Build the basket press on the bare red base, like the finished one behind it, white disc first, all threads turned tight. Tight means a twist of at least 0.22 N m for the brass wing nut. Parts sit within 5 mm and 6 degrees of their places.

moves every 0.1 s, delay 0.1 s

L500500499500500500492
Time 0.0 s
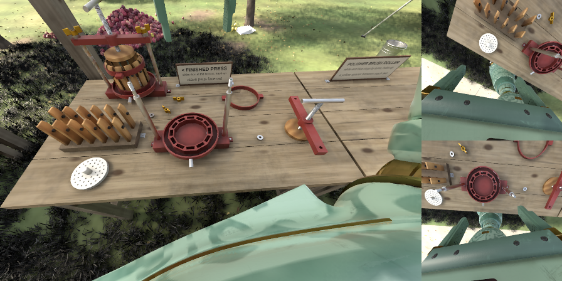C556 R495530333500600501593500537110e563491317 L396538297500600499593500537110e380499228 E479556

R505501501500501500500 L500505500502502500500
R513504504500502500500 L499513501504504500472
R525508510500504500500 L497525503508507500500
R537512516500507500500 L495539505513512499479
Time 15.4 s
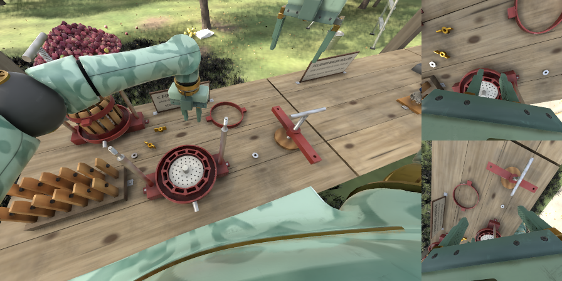C556 R563552358500600500578500437110e609513304 L488600339499600500598501482036e433538293 E483556

E597493
E581494
E551496
hold
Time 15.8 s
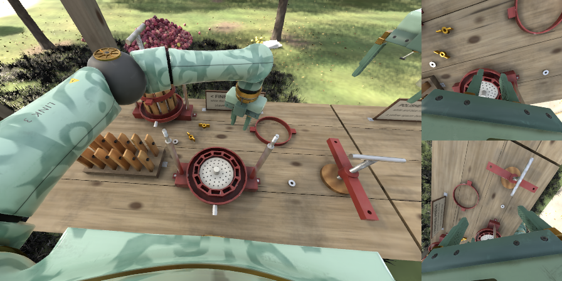C554 R606552325500600500548500412110e628513258 L529600336499600500584501446036e461538313 E506554

hold
hold
hold
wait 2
L491498499500506500500
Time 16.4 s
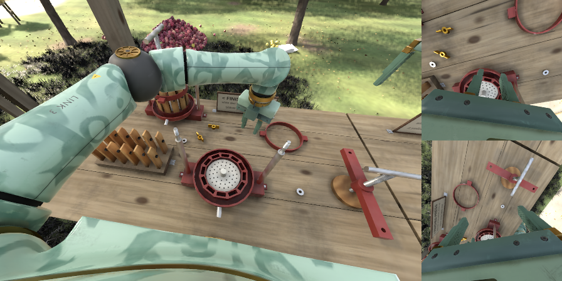C554 R611552319500600500543500410110e629513251 L534600334499600500581501442036e465538315 E509554

L479497498500513500503
L464495497500521500500
L452493496499528500500
L447491495499530500500
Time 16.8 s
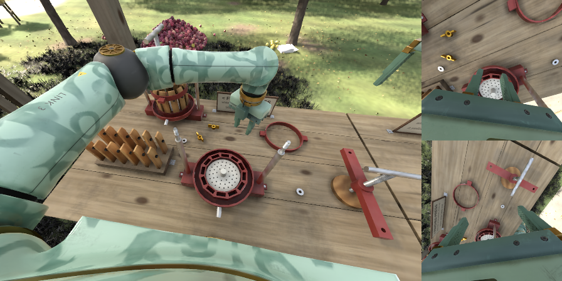C554 R611552319500600500543500410110e629513251 L525599334500600501569501427039e455538318 E509554

L445491495499529501500
L445492495499526501500
L445491495499523501504
L445492495499521501500
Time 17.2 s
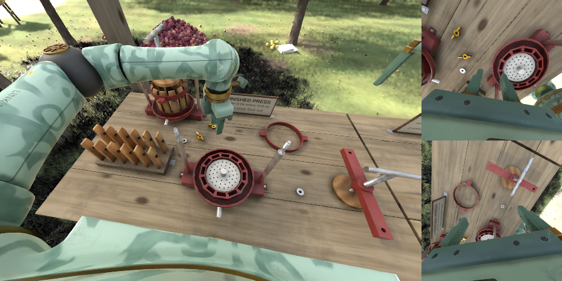C554 R611552319500600500543500410110e629513251 L505596332500600501536501407039e430539318 E509554

L445493493499519501500
L445495490499516501500
L447498487499514500500e451507476
L448502483500511500500
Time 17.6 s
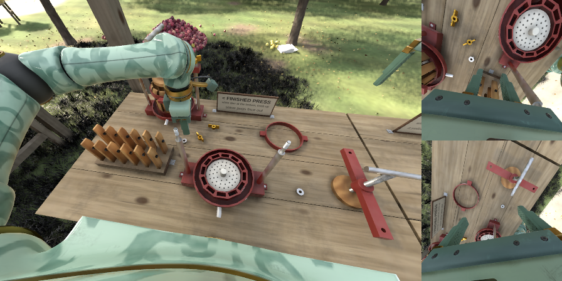C554 R611552319500600500543500410110e629513251 L477592329500600501503501400039e407539311 E509554

L449506480500509501500
L452513478499507501500
L458519480499505501500
L473521487
